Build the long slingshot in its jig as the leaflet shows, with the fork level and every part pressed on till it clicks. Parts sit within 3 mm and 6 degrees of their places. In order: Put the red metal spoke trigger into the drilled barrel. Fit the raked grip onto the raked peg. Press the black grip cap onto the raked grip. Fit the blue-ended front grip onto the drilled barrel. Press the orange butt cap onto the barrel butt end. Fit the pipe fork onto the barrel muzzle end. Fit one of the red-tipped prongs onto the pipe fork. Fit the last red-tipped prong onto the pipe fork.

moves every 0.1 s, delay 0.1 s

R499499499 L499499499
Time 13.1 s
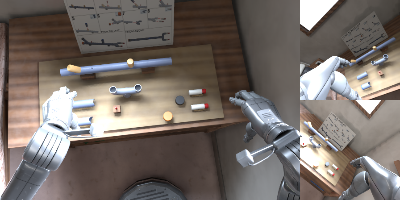C578 R563663270500600500479500598096t515488623i521606624m504606625r487607622l472604602e605676217 L445670276500600500521500402096t515512623i521394624m504394625r487393622l472396602e407660199

R499502499 L499502499e503508502
R499510499e502509500 L499510499e508524505
R499519499e504517500 L500520499e512540508
R499524499e504522501 L500525499e513546509
R499523499e503523503 L499524499e513544509
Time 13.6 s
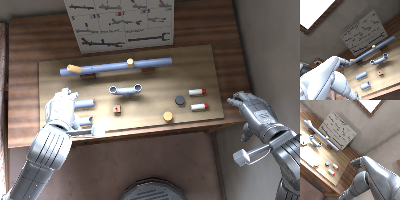C578 R563668270500600500479500598096t515488623i521606624m504606625r487607622l472604602e605680217 L445675276500600500521500402096t515512623i521394624m504394625r487393622l472396602e409668200

R500517498e503518503 L499517499e513536509
Re503508502 L499507498e513524507
Le509512504
R499497498
hold
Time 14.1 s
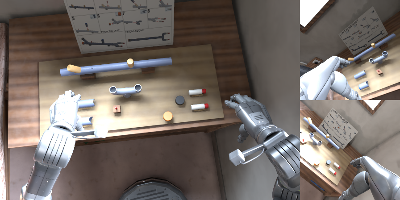C578 R563674270500600500479500598096t515488623i521606624m504606625r487607622l472604602e607687218 L445681276500600500521500402096t515512623i521394624m504394625r487393622l472396602e415683204

hold
L499500499
hold
hold
hold
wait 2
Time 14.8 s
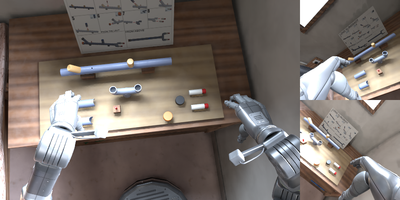C578 R563674270500600500479500598096t515488623i521606624m504606625r487607622l472604602e607687218 L445681276500600500521500402096t515512623i521394624m504394625r487393622l472396602e415683203

B502501500
B511503499
B524506498
B537510496
B547513495
B554515495
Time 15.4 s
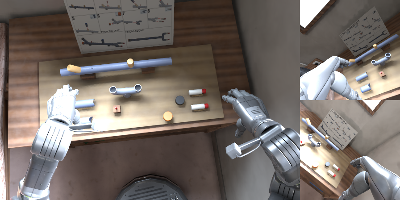C578 R561673274500600500479499598096t515488623i521606624m504606625r487607622l472604602e603687225 L444680280500600500521501402096t515512623i521394624m504394625r487393622l472396602e411683211

B554514495
B549513495
B540511496
B529508497
B514503499
